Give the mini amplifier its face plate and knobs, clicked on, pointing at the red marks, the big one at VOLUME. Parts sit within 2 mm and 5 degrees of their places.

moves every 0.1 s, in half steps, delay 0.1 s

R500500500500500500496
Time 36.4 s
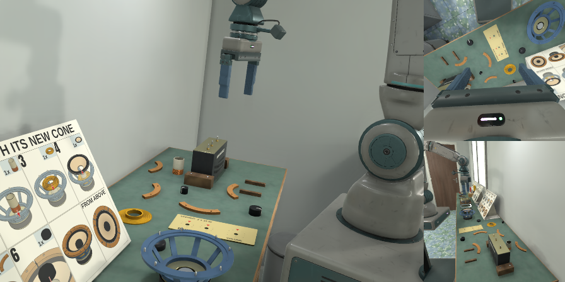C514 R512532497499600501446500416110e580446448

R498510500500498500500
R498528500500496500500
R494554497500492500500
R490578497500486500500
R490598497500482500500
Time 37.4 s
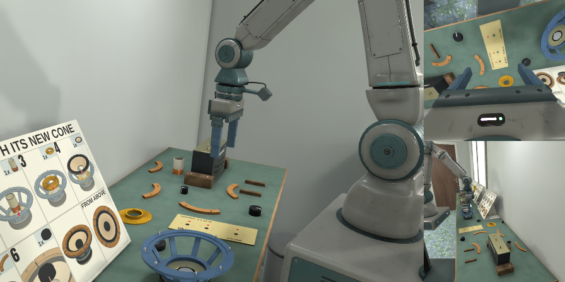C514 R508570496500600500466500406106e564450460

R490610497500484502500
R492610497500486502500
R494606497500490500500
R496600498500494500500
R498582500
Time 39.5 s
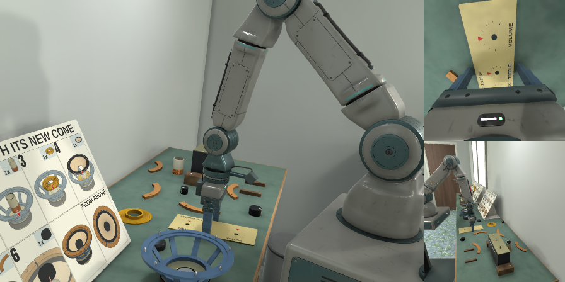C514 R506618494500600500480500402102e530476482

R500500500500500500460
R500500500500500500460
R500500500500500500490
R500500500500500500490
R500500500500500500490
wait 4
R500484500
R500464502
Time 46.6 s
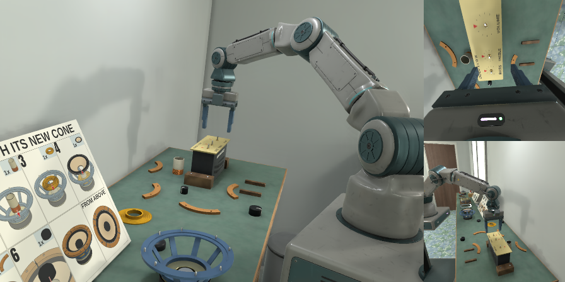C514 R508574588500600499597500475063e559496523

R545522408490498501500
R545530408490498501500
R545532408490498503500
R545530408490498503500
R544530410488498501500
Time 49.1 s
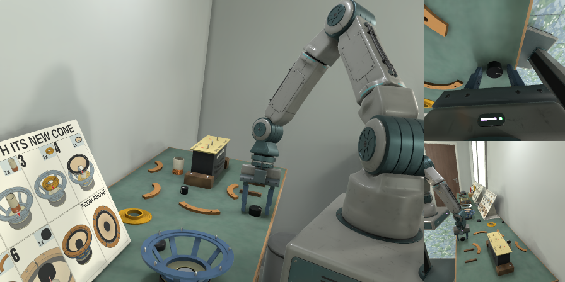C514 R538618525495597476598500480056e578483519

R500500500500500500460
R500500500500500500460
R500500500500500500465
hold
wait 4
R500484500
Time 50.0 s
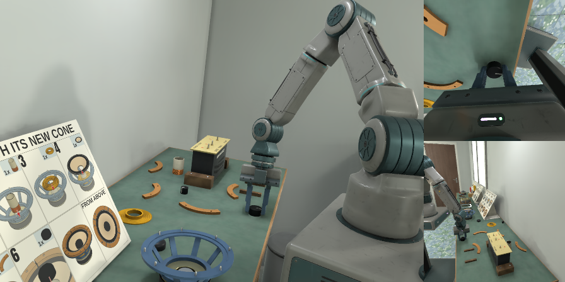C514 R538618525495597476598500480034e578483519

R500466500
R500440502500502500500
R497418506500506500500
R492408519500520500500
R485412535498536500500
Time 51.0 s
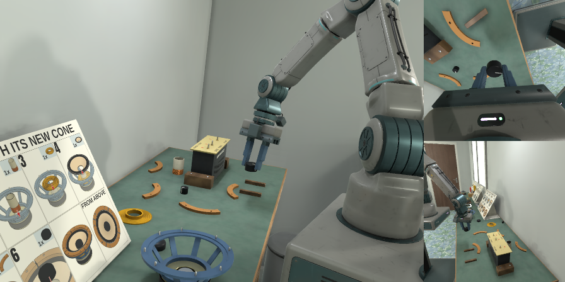C514 R532589541483597482573500432034e584469506

R476482568500562500500
R476482568500562500500
R476484566502562500500
R478484566502562500500
R478482566500562500500
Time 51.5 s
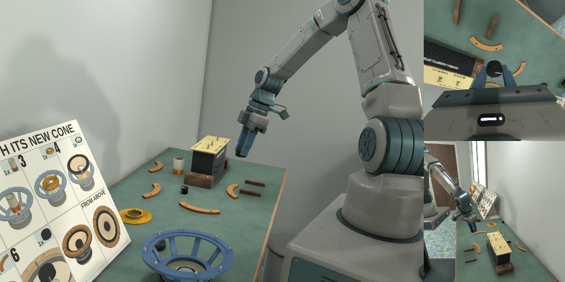C514 R526584559475597495523500403034e579470507

R478482568500562500500
R478482568500562500500
R480480566502562498500
R480482566502562498500
R480482566502562500500
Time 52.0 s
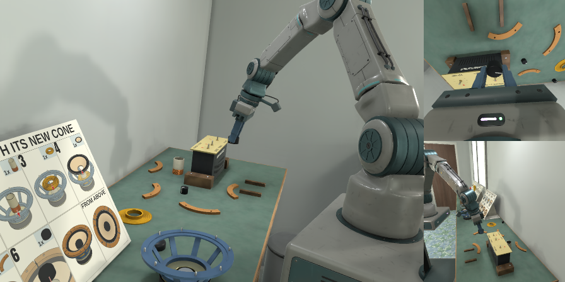C514 R520578578477597509466501406034e569473507

R480482566500562500500
R482482567500562500500
R482482567502562500500
R482482565502562498500
R482482565500564498500
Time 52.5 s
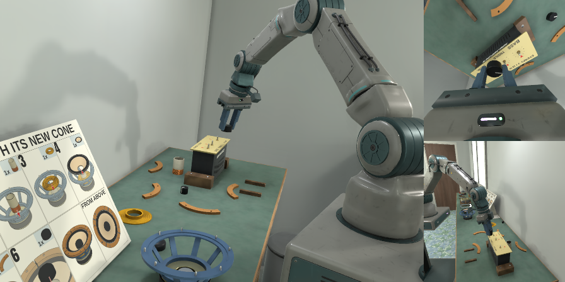C514 R515573596485597521419500441034e555480509

R482482567500564500500
R484488565502560500500
R487510557502554500500
R488534545500544500500
R493544528500526500500
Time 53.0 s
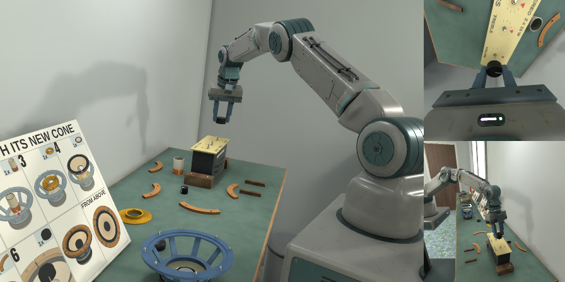C514 R510572612498597526400501491034e543497516

R499538510502510500500
R500518500
hold
R500500500
hold
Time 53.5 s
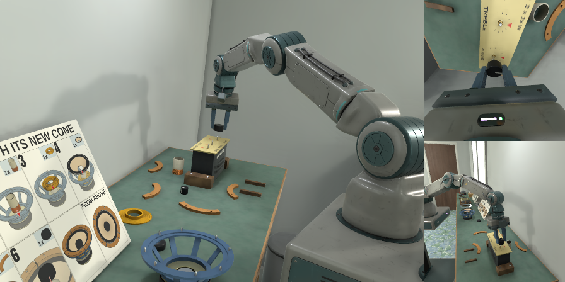C514 R510579615500597526400501499034e541505519

R500502498
R500510496
R501520492502502498500
R501524494
R498524496
R500524500
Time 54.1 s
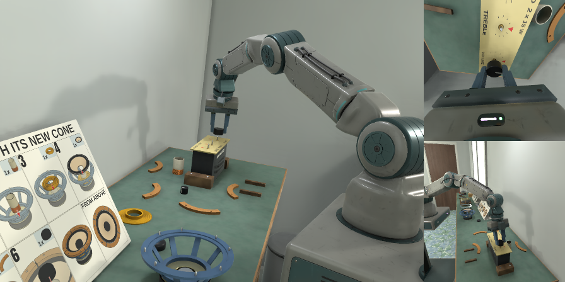C514 R510582613501596527400501500034e540505518

R500524500
R500514500
hold
hold
hold
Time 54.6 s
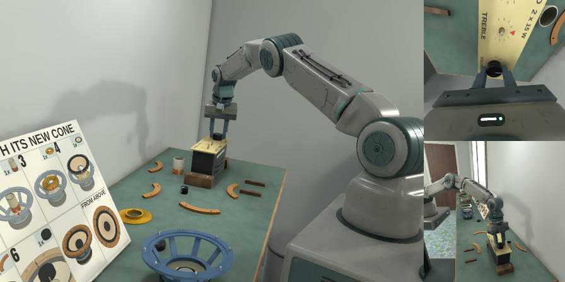C514 R510587613501596527400501500034e539507518

R500508500
R502514502
R502522502
R502526502
R500528502
hold
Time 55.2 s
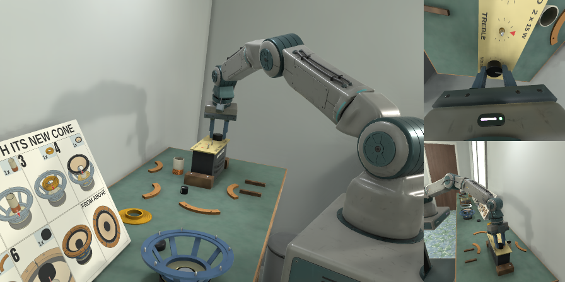C514 R510587613501596528400501500034e539507518

hold
R500518502
R500510502
R500502500
R500496500
R500494498
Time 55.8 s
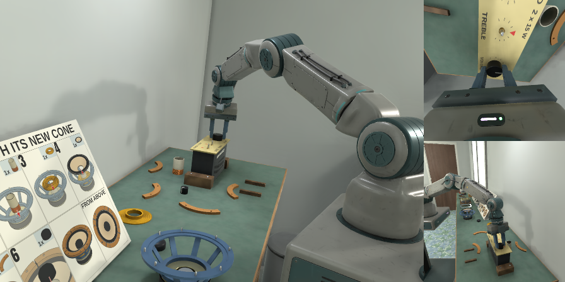C514 R510587613501596527400501500034e539507518

hold
hold
R502494500498500500516
hold
R500496498500500500500
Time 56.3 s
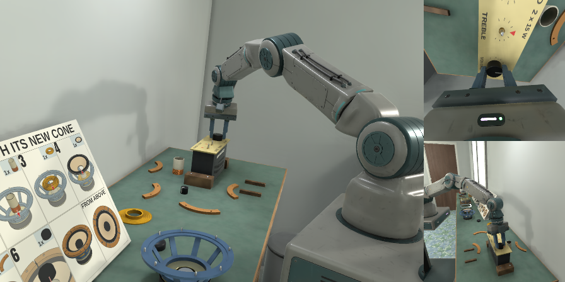C514 R510587613501596527400502500045e539507518

hold
R500494500
R502478500
R497460490498496500500
R487448469496488500500
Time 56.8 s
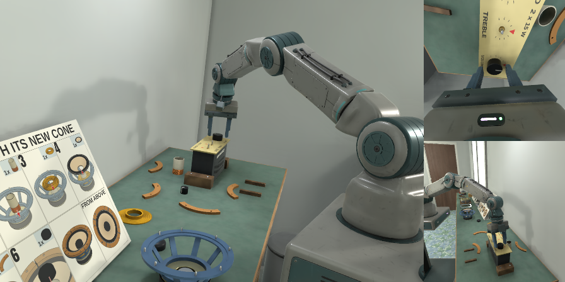C514 R510584613501596527400502500050e540505518

R479454446494480499493
R471476427490472499500
R466494415488466499500
R466500411488466499500
R468498411488466499500
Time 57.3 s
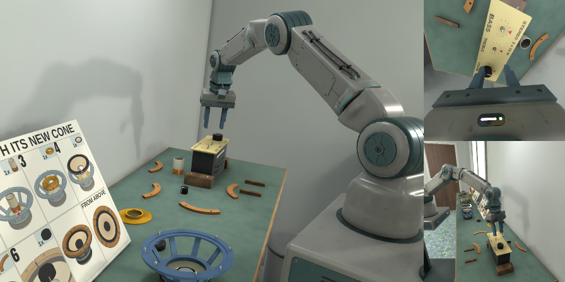C514 R504576598497598520402501479043e540491510

R466498411488466497500
R466498413488466495500
R468498413488466495500
R470502411488466495500
R470506413490466495500
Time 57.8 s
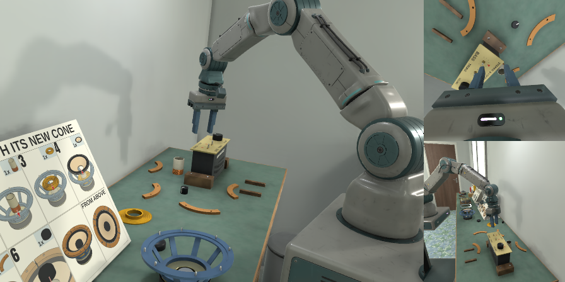C514 R494575574495599509414501449043e540481500

R469520417491466493500
R471544421491470493500
R479570440492476495500
R487590463496486498500
R494598481498494498500
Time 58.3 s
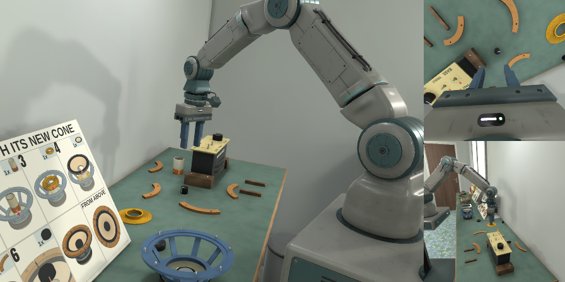C514 R487585553499600500432500427043e536480496

R497596492
R500580498
R502556500500500502500
R502530500
R500512500
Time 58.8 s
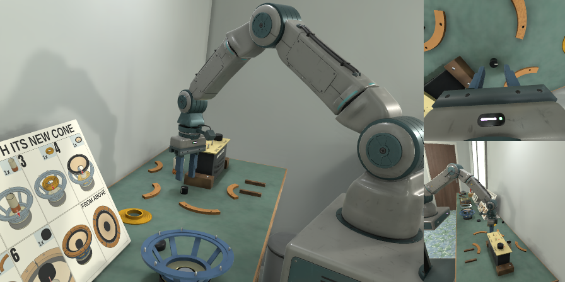C514 R486607550500600499434500425043e530491501

hold
hold
hold
R502508500500500500497
R502518500
R502528502502500500500
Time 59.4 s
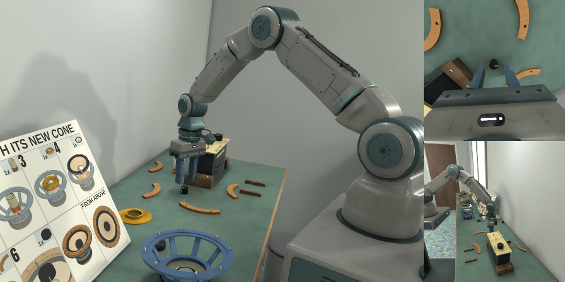C514 R486609550500600499434499425040e529492501

R500532502
R500530500
R500522500
R500512500
hold
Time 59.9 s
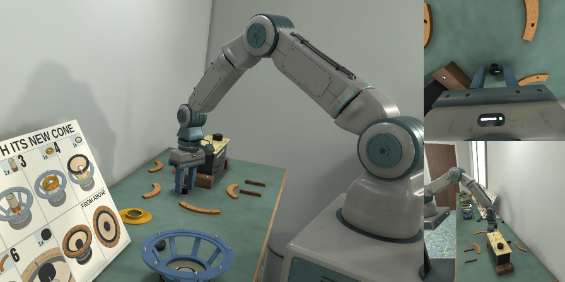C514 R486617551500600500434500425040e528497503

hold
R500498500500500500460
hold
hold
hold
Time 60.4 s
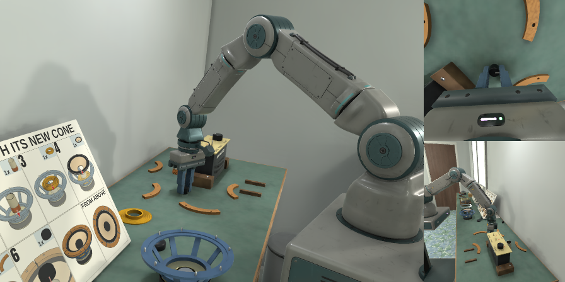C514 R486617551500600500434500425022e528497503

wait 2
R502484500
R502462500
R502434502
R501412506500504498500
R507398517500510498500
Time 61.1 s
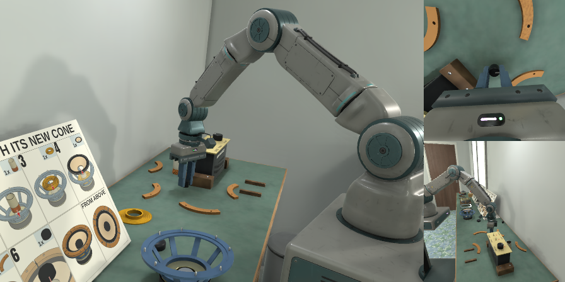C514 R486609551500600500434500425022e530492501

R511396529500518500500
R520406548498532500500
R526418565498542500500
R531440579500552500500
R538458592502560500500
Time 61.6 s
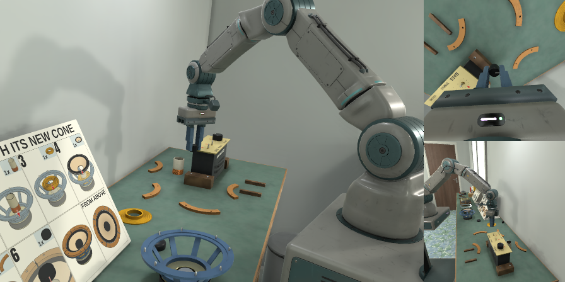C514 R491584561500600500419500442022e536483499

R539480596500564500500
R539494598500566500500
R538504594502562500500
R536506586502556500500
R528504565502544500500
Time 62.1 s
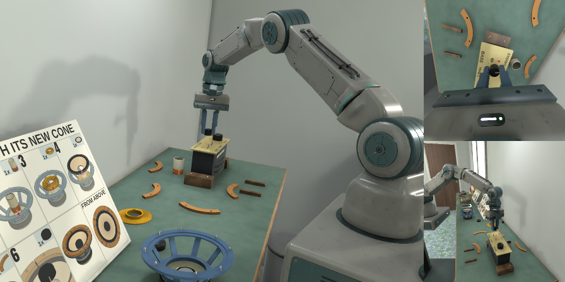C514 R501578586500600500400500497022e538494510

R518504544500530500500
R508502521500514500500
hold
hold
hold
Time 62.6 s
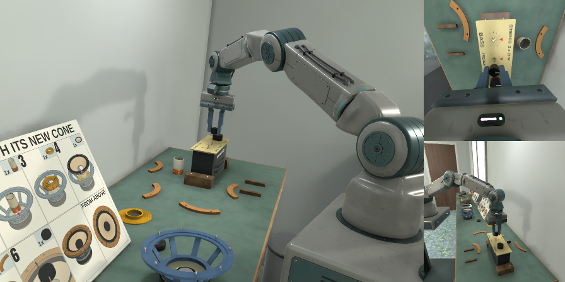C514 R505579596500600500402500521022e540503517

R499508494502498500500
R497516490
R495520489
R497522494
R498522496500498502500
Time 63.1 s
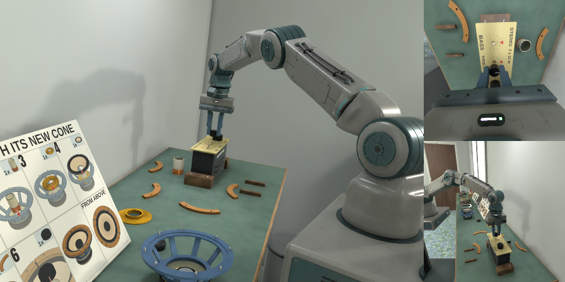C514 R505581595500600501402500520022e539502515

R500518498
R500518500
R500520500
R500514500
hold
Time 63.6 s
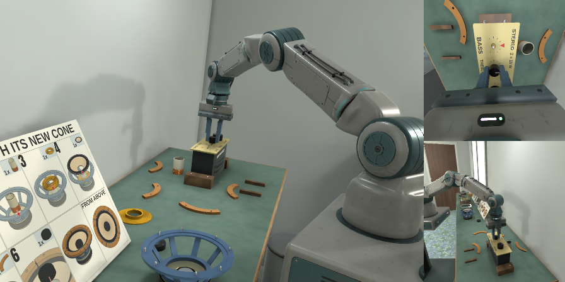C514 R505587594499600501402499519022e538503516

hold
R500506500
R500512500
R500518500
R500524500
hold
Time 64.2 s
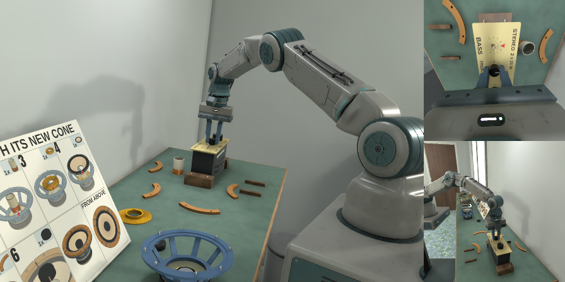C514 R505588594499600502402498519022e538504516

hold
R500516500
R500508500
R500500500
R500494500
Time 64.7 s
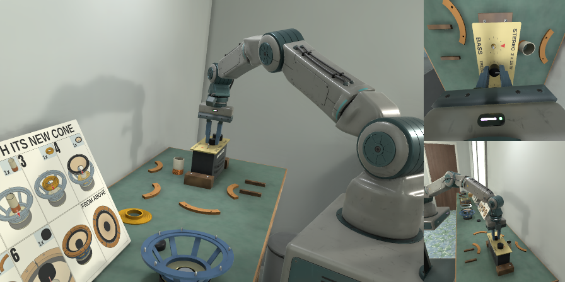C514 R505588594499600501402499519022e538504516

R500492500
R500492500502502500500
hold
hold
R500492500502500500515
hold
